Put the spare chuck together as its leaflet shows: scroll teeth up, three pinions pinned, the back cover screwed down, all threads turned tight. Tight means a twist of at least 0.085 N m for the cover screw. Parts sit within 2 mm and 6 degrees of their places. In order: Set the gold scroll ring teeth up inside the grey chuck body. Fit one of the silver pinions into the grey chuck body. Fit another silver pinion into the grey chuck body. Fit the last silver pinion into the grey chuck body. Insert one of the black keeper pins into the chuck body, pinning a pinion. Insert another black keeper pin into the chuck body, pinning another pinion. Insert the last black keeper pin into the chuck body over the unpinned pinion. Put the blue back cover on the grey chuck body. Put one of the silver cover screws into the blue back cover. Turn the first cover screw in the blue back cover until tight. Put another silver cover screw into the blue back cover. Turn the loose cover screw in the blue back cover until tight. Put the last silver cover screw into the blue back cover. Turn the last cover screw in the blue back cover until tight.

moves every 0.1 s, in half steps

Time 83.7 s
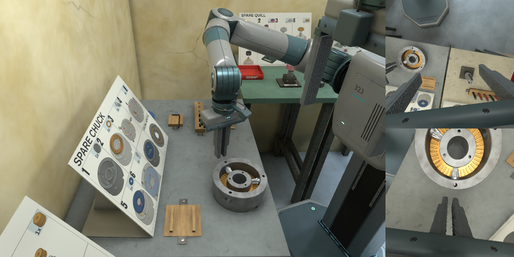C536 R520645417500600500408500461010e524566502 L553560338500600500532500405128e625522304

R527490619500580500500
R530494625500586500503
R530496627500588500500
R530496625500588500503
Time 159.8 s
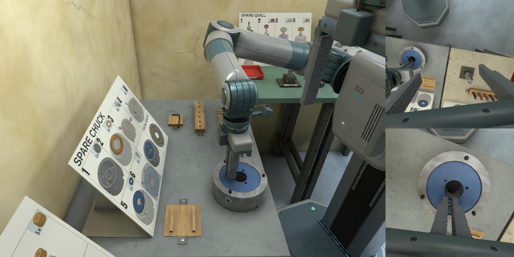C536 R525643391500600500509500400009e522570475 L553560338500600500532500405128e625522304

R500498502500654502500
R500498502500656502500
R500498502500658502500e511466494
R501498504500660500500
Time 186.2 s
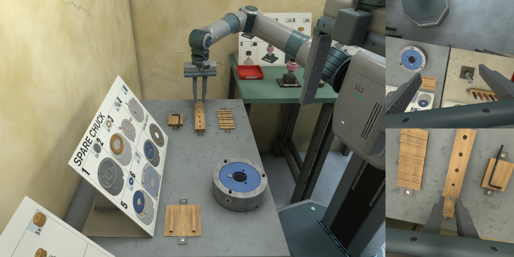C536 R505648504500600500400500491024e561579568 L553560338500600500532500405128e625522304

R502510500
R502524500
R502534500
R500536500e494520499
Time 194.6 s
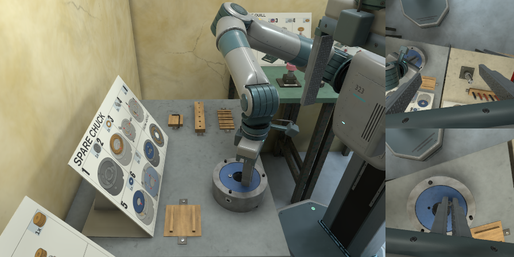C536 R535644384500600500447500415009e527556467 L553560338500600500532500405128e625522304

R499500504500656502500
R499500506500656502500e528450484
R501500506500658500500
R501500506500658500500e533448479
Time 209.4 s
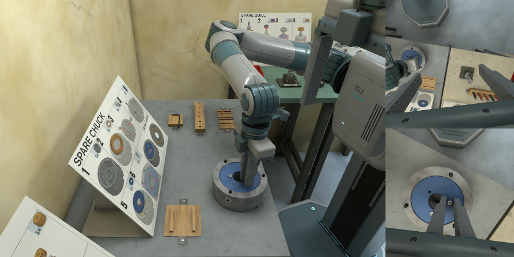C536 R535643385500600500541500409017e523568468 L553560338500600500532500405128e625522304

R500498502500344500500
R503500504500346500500
R502498502500348500500
R500498502500370500500e495522497
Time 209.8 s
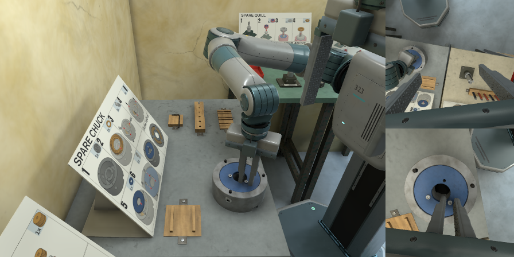C536 R535643385500600500592500461017e521573469 L553560338500600500532500405128e625522304

R502498502500414502500
R502498502500456502500
hold
hold
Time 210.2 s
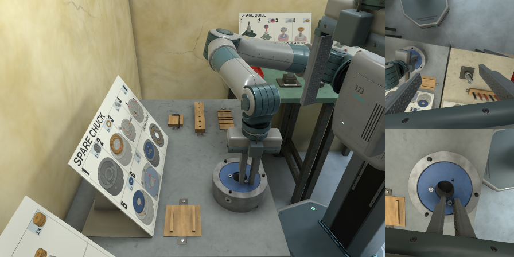C536 R535643385500600500600500498017e521574468 L553560338500600500532500405128e625522304

hold
R500500502500548500483
R500500502500594500500
R500498502500632500500
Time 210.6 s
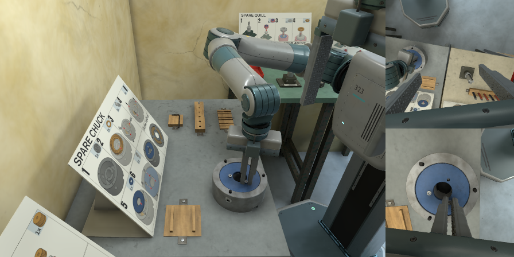C536 R535643385500600500595500470008e521573468 L553560338500600500532500405128e625522304

R500498502498646500500e506476501
R500498502498650500500
R500498502498652500500
R500500502500654500500e508470499
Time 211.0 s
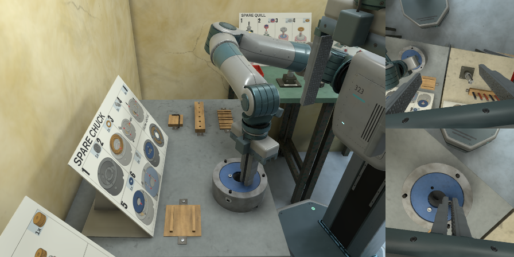C536 R535643385500600500542500409008e522570468 L553560338500600500532500405128e625522304

R500500502500656500500
R501500504500656500500
R501500504500658500500e514462496
R501500504500658500500
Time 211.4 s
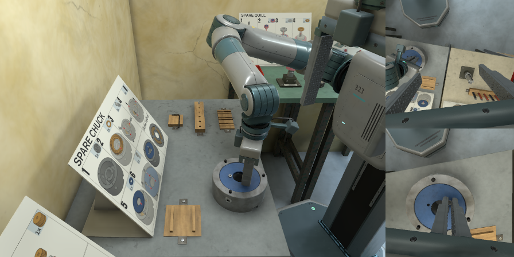C536 R535643384500600500458500409008e524564468 L553560338500600500532500405128e625522304

R501498504500660502500
R501498504500660502500
R501498504500660502500e519458489
R501498504500660500500
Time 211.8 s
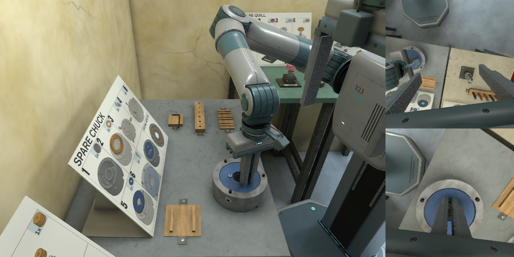C536 R535643384500600500403500475008e527557467 L553560338500600500532500405128e625522304

R501498504500658500500
R501498504500658500500e524452486
R501498504500658500500
R501498504500660500500
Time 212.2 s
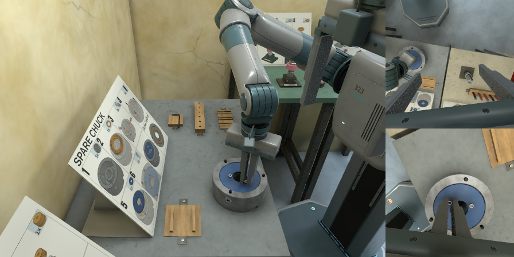C536 R535644384500600500419500558008e531550466 L553560338500600500532500405128e625522304

R501498504500660502500
R501498504502660502500e536446473
R501498504502660500500
R503498504500660500500
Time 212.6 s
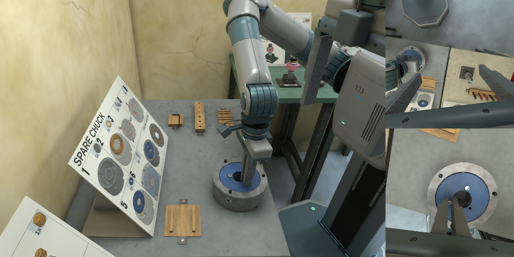C536 R535644385500600500493500600008e536541463 L553560338500600500532500405128e625522304

R503498504500658500500e549444465
R503498504500658502500
R503498504502656500500
R501498504502590502500
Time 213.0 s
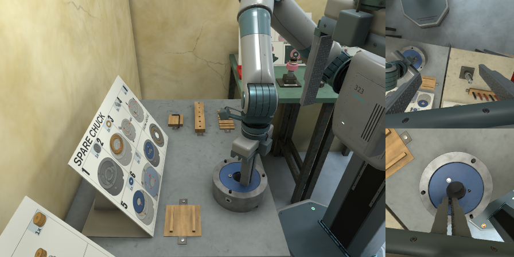C536 R535644385500600500572500570008e545532457 L553560338500600500532500405128e625522304

R501498504502494500510
R501498504500408500509
R501498504500362500500
R500498502500346500500
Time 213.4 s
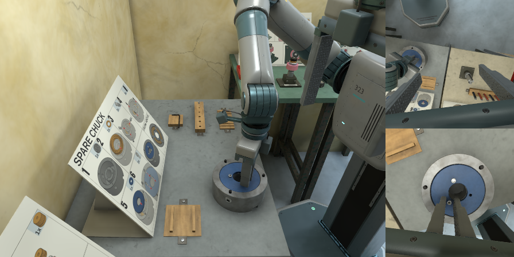C536 R535644385500600500546500589017e542534459 L553560338500600500532500405128e625522304

R502498502500342500500
R502498500500342500500
R500498502500342500500e459558522
R500498502500342500500
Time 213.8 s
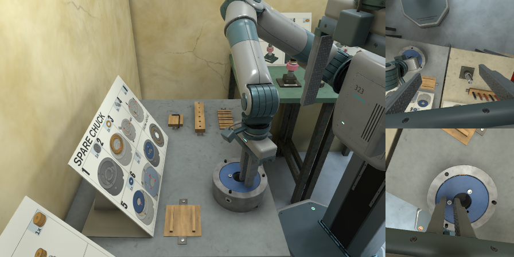C536 R535643385500600500452499588017e534544463 L553560338500600500532500405128e625522304

R500498502500342500500
R502498502500342500500
R502500502500342500500e472554514
R502500502500340500500
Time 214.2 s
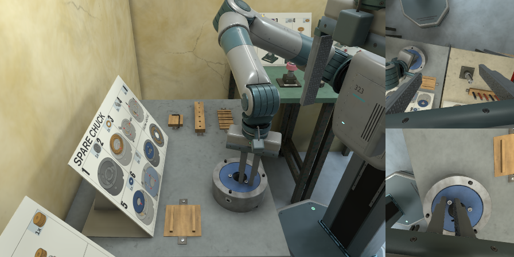C536 R535643385499600500402499519017e529552466 L553560338500600500532500405128e625522304

R500500502500340500500
R500498502500340500500e479546509
R500498502500342498500
R503498504500342500500
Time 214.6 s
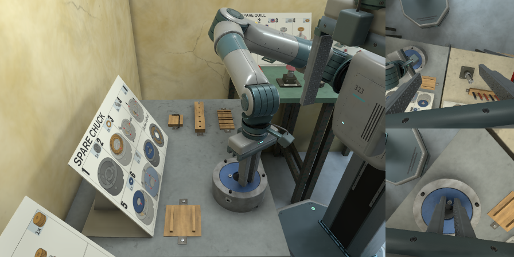C536 R535643385500600500423500436017e526559468 L553560338500600500532500405128e625522304

R503498504500342500500e484544502
R502498502500340500500
R502498502502340500500
R500498502502342500500e490536497
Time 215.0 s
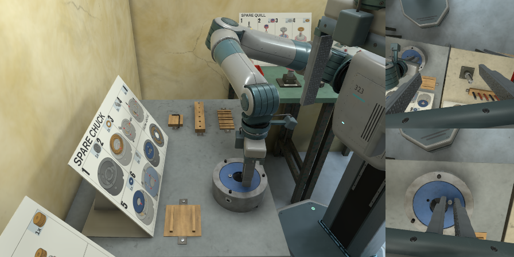C536 R535643385500600500500500400017e523566468 L553560338500600500532500405128e625522304

R500500502500346500500
R500498502500348500500
R502500502500348500500e492532499
R502498502500348500500
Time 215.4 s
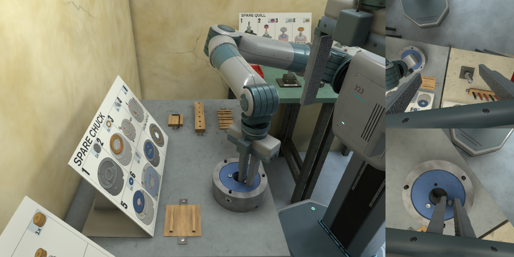C536 R535643385500600500575500434017e522571469 L553560338500600500532500405128e625522304

R502498502500348500500
R502498502500390500483
R502498502500478502500e499504496
R500500502500564502500
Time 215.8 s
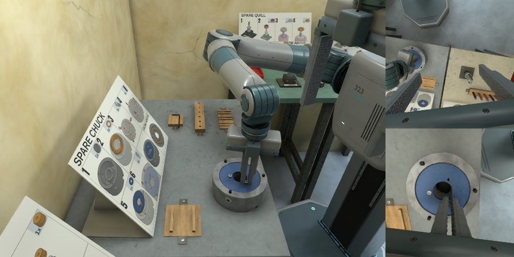C536 R535643385500600500597500476008e521575468 L553560338500600500532500405128e625522304

R500500502500620502500e506476499
R500500502500644500500
R500500502500650500500
R500500502498652500500e508472499
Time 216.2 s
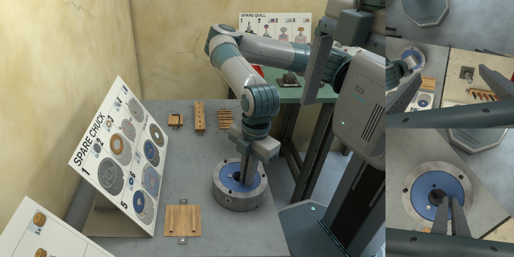C536 R535643385500600500553500415008e522571468 L553560338500600500532500405128e625522304

R501500504498654500500
R501500504498656500500
R501500504500658500500e512464496
R501500504500658500500
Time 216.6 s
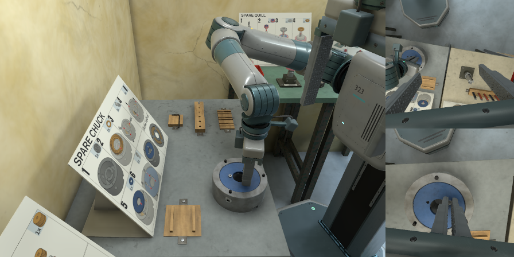C536 R535643384500600500471500404008e524566468 L553560338500600500532500405128e625522304

R501500504500660500500
R501500504500660500500
R501500504500660500500e517460490
R501500504500658500500
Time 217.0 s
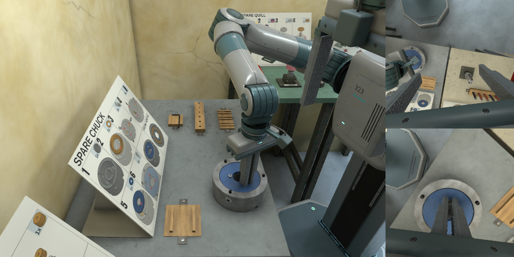C536 R535644384500600500408500462008e526559468 L553560338500600500532500405128e625522304

R501500504500658500500
R501500504500658500500e522454485
R501500504502660500500
R501500504502660500500
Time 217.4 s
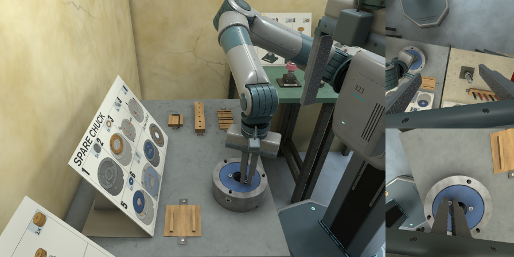C536 R535644384500600500412501547008e529552466 L553560338500600500532500405128e625522304

R501500504502660500500
R501500504500660502500e533448477
R501500504500658502500
R501500504500658502500
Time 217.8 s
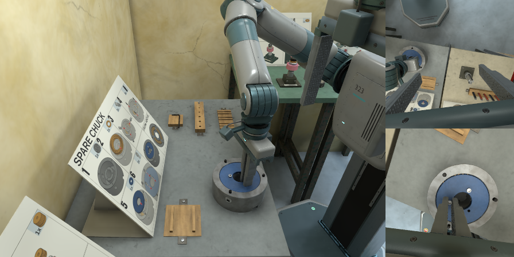C536 R535644384500600499480501598008e534543464 L553560338500600500532500405128e625522303

R501498504500660500500
R500498502500486500500e494510501
R502498502500434500500
hold
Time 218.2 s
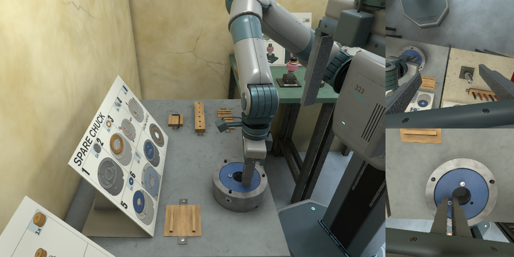C536 R535644384500600500500500600009e537539462 L553560338500600500532500405128e625522304

hold
hold
R500498502500450500510
R502498502500410500509
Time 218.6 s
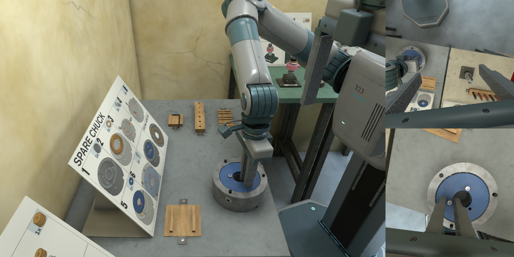C536 R535644384500600500480500598019e535542463 L553560338500600500532500405128e625522304

R500498502500376500500
R501500504500362502500e470550514
R501500504498358502500
R503498504498370500483
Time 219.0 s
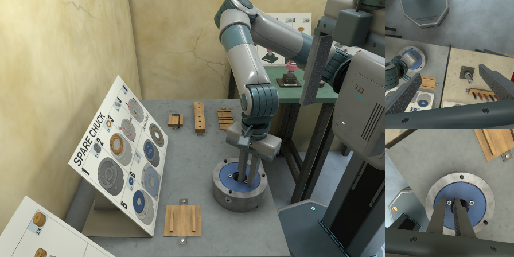C536 R535644385500600499415500553009e530550466 L553560338500600500532500405128e625522304

R502498502500444500500e490520503
R500498502500530500500
R500498502500598500500
R500500502500628500500e522460485
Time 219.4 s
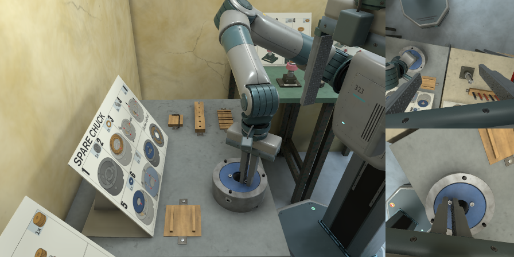C536 R535644384500600500421500562009e530551466 L553560338500600500532500405128e625522304

R500500502500638500500
R500500502500642500500
R501500504500642500500
R503500504500642500500e535452477
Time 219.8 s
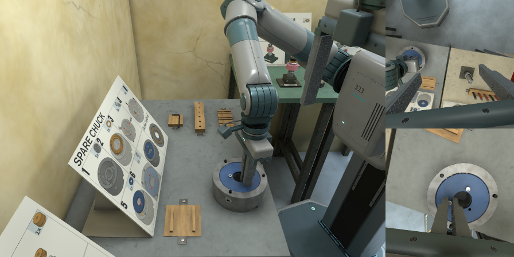C536 R535644384500600499487501599009e534543463 L553560338500600500532500405128e625522303

R503500504500642500500
R503500504500642500500
R502500502500642500500
R502500502500634500500
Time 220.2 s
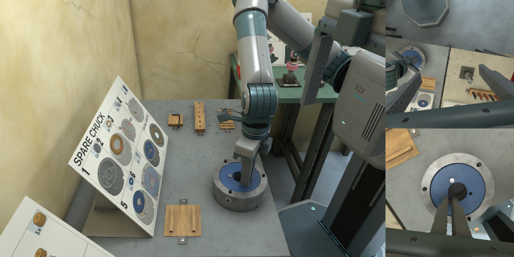C536 R535644385500600499561501579008e541535460 L553560338500600500532500405128e625522303

R500500502500598500500
R500500502500556500510
hold
hold
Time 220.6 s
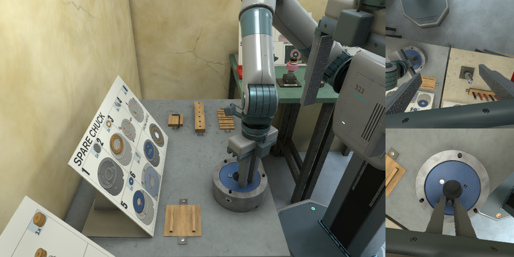C536 R535644385500600500584501554018e545531456 L553560338500600500532500405128e625522303

hold
R503496504500500500500
hold
hold
hold
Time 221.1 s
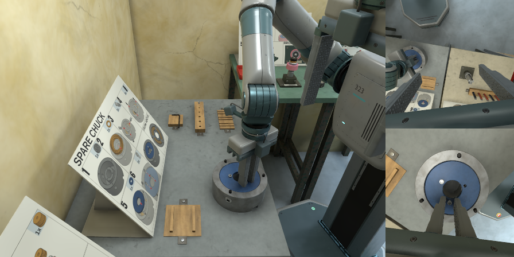C536 R535644385500600500584500554018e546530456 L553560338500600500532500405128e625522303

R499482508500496500500
R499466518500490500500
R491462548500474500500
R485470581500454500500
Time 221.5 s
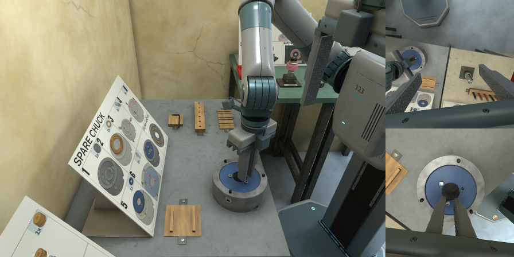C536 R534640388500600500580500561018e546529460 L553560338500600500532500405128e625522303

R478484610500438498500
R474494625500428498500
R471502634500422500500
R471504636500420500500
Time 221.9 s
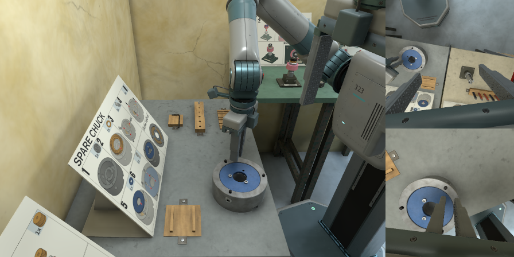C536 R529639408500600499550501587018e540531480 L553560338500600500532500405128e625522303

R473504635500420500500e471558650
R473504635502420500500e477566651
R473506635502420502500e489566647
R471506636500420502503e504560641
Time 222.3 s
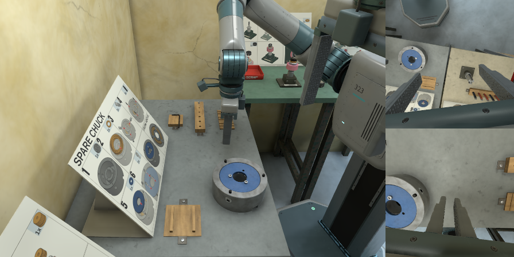C536 R524640429500600500507500600019e537540505 L553560338500600500532500405128e625522303

R473506635500420500500
R473504635500420500500
R473504635502420500500
R473504633502420500500e530578627
